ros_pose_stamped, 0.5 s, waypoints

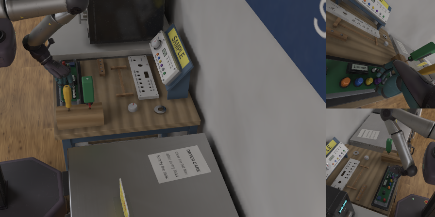R 325 27 49, 3 -7 -100, 83 -55 6, 22, tips 15 29 125, 24 65 125, 6 65 126, -9 40 64, -22 40 58. Base. Camera 297 -1507 1209, 24 72 -65, 96 -27 5
pose: {position: {x: 0.3252, y: 0.0266, z: 0.0491}, orientation: {x: 0.881, y: 0.471, z: -0.004, w: 0.038}}
gripper: {position: 0.0216}
thumb: {thumb_x: 0.0148, thumb_y: 0.0285, thumb_z: 0.1246}
index: {index_x: 0.0241, index_y: 0.0651, index_z: 0.1253}
middle: {middle_x: 0.0058, middle_y: 0.0653, middle_z: 0.1258}
ring: {ring_x: -0.0095, ring_y: 0.0404, ring_z: 0.0644}
little: {little_x: -0.0217, little_y: 0.0402, little_z: 0.0579}
base: {forward: 0.0000, left: 0.0000, turn_left: 0.000}

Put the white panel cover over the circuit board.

pose: {position: {x: 0.3437, y: 0.0296, z: 0.0770}, orientation: {x: 0.873, y: 0.486, z: -0.003, w: 0.033}}
gripper: {position: 0.0674}
thumb: {thumb_x: 0.0147, thumb_y: -0.0002, thumb_z: 0.1247}
index: {index_x: 0.0241, index_y: 0.0938, index_z: 0.1253}
middle: {middle_x: 0.0059, middle_y: 0.0915, middle_z: 0.1260}
ring: {ring_x: -0.0095, ring_y: 0.0404, ring_z: 0.0663}
little: {little_x: -0.0207, little_y: 0.0392, little_z: 0.0601}
base: {forward: 0.0002, left: 0.0002, turn_left: 0.000}
